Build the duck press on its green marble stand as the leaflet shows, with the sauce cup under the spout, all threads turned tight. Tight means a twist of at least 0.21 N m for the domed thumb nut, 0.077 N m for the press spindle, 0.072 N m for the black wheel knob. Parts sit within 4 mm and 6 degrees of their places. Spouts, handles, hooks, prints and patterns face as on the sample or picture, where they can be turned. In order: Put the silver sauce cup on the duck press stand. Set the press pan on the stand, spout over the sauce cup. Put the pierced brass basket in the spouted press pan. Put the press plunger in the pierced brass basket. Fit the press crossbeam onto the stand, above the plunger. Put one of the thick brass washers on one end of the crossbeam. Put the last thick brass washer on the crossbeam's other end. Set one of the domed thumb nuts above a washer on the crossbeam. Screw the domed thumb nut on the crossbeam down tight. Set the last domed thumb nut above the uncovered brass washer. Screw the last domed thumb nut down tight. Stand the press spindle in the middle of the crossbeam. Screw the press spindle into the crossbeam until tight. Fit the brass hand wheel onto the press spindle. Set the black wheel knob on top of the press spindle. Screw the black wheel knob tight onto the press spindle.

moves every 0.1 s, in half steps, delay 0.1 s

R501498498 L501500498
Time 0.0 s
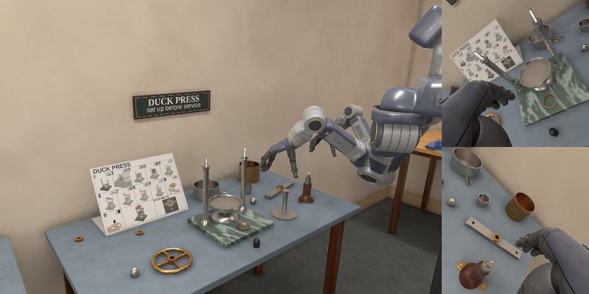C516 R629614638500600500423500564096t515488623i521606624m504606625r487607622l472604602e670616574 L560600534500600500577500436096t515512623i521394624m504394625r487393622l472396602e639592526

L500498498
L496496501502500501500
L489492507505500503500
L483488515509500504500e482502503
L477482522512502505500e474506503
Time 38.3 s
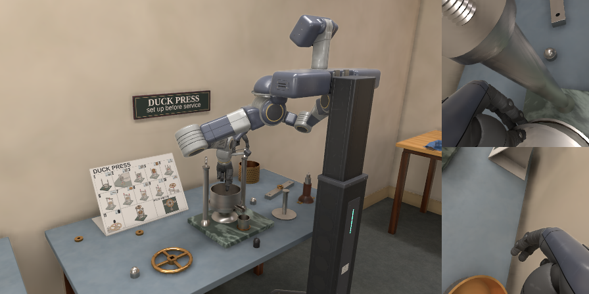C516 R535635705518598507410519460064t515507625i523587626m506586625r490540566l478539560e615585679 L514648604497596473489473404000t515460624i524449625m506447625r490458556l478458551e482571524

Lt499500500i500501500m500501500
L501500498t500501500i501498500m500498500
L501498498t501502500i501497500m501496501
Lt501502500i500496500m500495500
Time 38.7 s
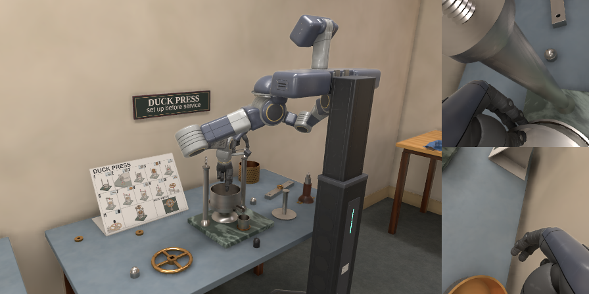C516 R535635705518598507410519460064t515507625i523587626m506586625r490540566l478539560e615585679 L514648604497596473489473404001t514463624i524448625m506446625r490458556l478458551e482571524

L501494498t501507499i502488500m500492500r500501502l500501501
L502486500t500509500i500488500m500491500r500503503l501502505
L502476500t500507500r500501506l500501503
L502460500l501502504
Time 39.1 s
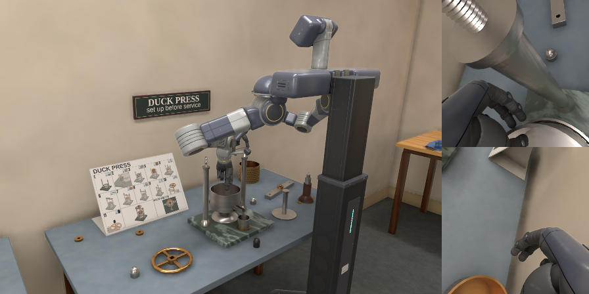C516 R535635705518598507410519460064t515507625i523587626m506586625r490540566l478539560e615585679 L514646604497596473489473404018t515470624i525437625m506437625r490460559l478460554e481570524

L501450498i499499500r500501503l501502503e489464505
L501452498m501499500r500500502e490466502
L502462500r500500502l500500502
L502478500r500500502
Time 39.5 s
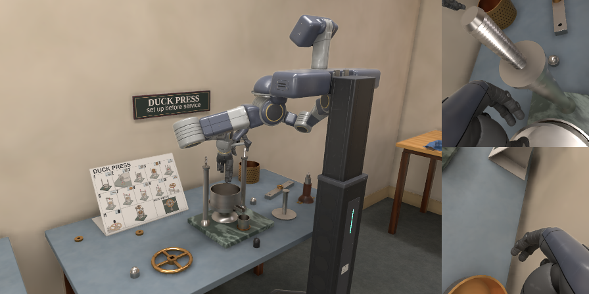C516 R535635705518598507410519460064t515507625i523587626m506586625r490540566l478539560e615585679 L514637604497596473489473404022t515472624i524434625m506435625r490460563l479462557e480564524

Lr500500502l500500501
Ll500500501
hold
R502502500t500504500i500497500m500496500 L500498498
R501518504t500511500i500489500m500488500 L493484498500498500500
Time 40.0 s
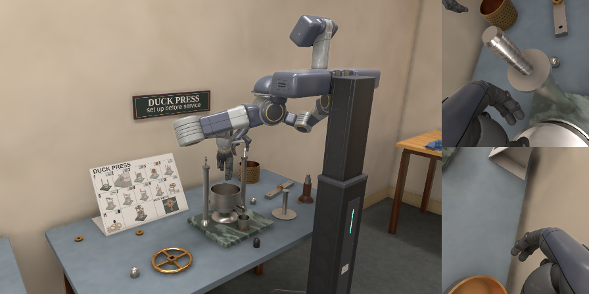C516 R535635705518598507410519460064t515507625i523587626m506586625r490540566l478539560e615585679 L514635604497596473489473404023t515472624i524434625m507434625r490460566l478461559e479563524

R500536508t500511500i500489500m500488500 L480468495502494501500
R498550507t500511500i500489500m500488500 L450466490505488503500
R499556502t500510500m500494500 L420468487507480504500
R500546498t499503500i500494500m500495500 L403470486508476506500
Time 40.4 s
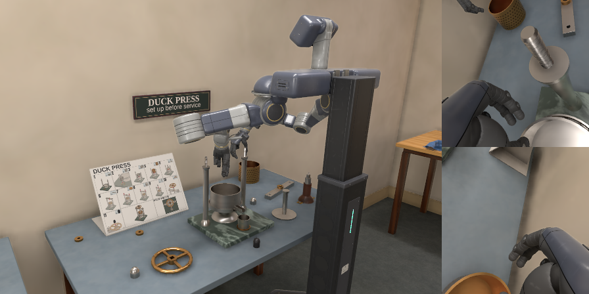C516 R535642707518598507410519460041t516518625i523575626m506573626r490540566l478539560e613587677 L508630603497597474494474404023t515472624i524434625m507434625r490460566l478461559e481559519

R500532498t499503500i500496500e493502496 L399472485510474506500e523476453
R500516498t500503499i500497499m500497499 L397474483509474504500
Rt501511498i500495499m500494498r500500498l501500498 L397474483509474504500
Rt500501500i500499500m501500500r499500500l501500500 L399474485509472504500
